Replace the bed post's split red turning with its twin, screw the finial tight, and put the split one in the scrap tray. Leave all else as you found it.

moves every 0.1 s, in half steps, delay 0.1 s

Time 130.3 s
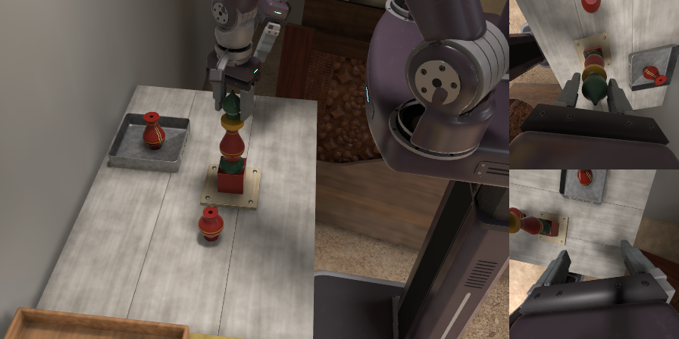C544 R504659514467594491472500596093e549541507 L496665462500600500413500549050e525550436

L500500498500386500500
L502500498500386500500
L502498496500384498500
L502498498502384498500
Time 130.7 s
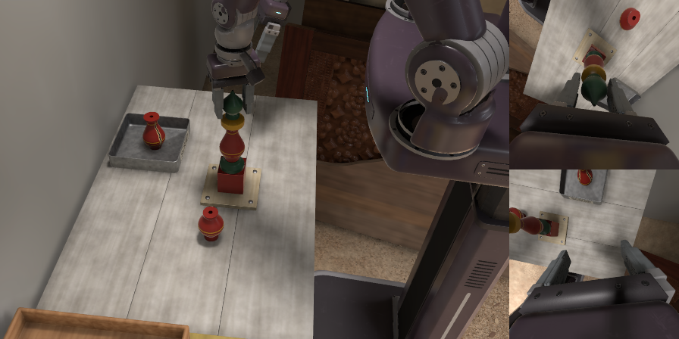C544 R504659514467594491472500596093e549541507 L496665462500600500408500460050e525550436

L502498498502386500500
L502498498500386500500
L502498498500386500500
L502498498500386500500
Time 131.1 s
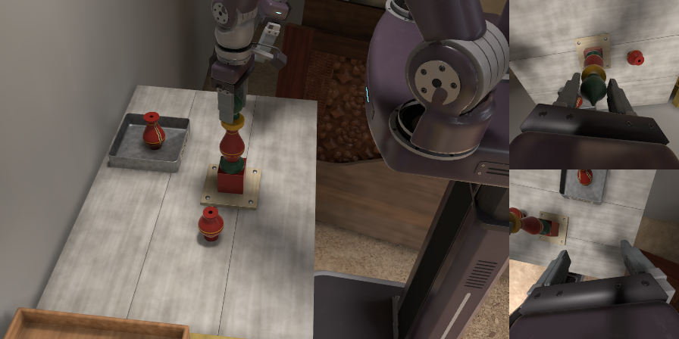C544 R504659514467594491472500596093e549541507 L496665462500600500468500405050e525550436

L502498498502386500500
L500498498502386500500
L500498496502384498500
L500498498502384498500
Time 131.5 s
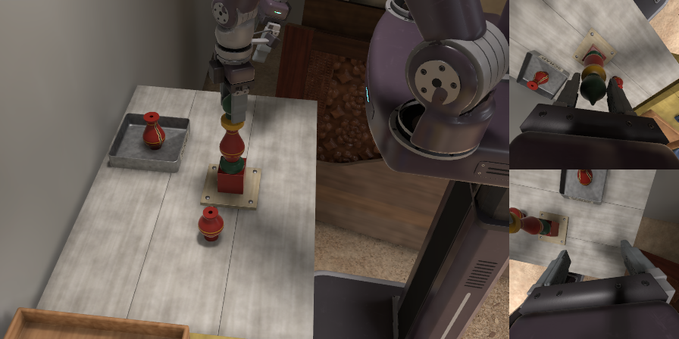C544 R504659514467594491472500596093e549541507 L496665462500600500547500412050e525550436

L502498498500386500500
L502500498500386500500
L502500498500386500500
L502498498500386500500
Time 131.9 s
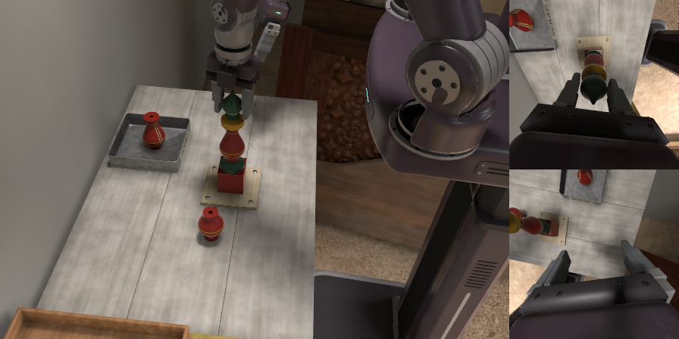C544 R504659514467594491472500596093e549541507 L496665462500600500597500476050e525550436

L502498498502386500500
L502498498502400500485
L502498496500476500500
L500498498500560500500
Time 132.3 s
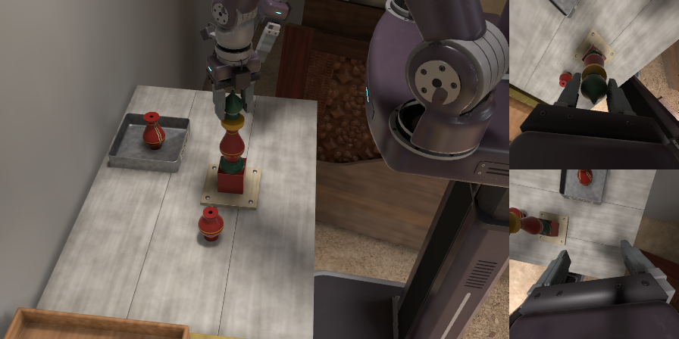C544 R504659514467594491472500596093e549541507 L496665462500600500589500546040e525550436

L502498498500606500500
L502498498500616502500
L502498498500616502492
L504498498500614502500
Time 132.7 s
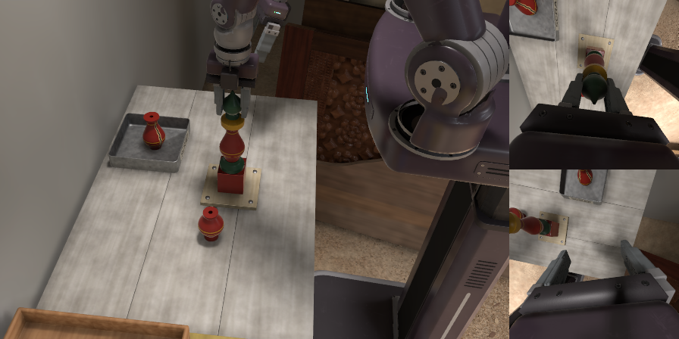C544 R504659514467594491472500596093e549541507 L496665462500600500597500475040e525550436

L504498498500614502500
L504498498500616502500
L504498498500616502500
L506498497500614502500
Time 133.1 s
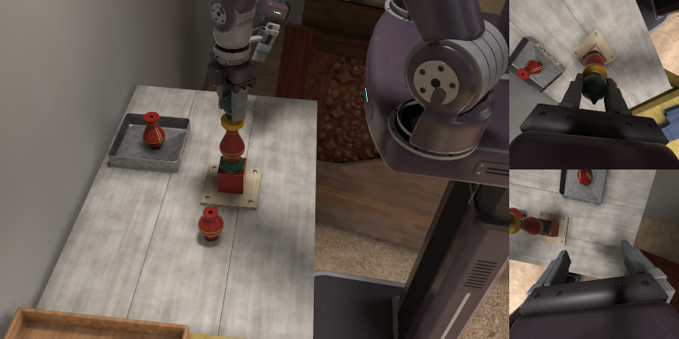C544 R504659514467594491472500596093e549541507 L495665462500600500547500412040e525550436

L506498497500614502500
L506498497500614500500
L507498495500616500500
L507498495500616500500
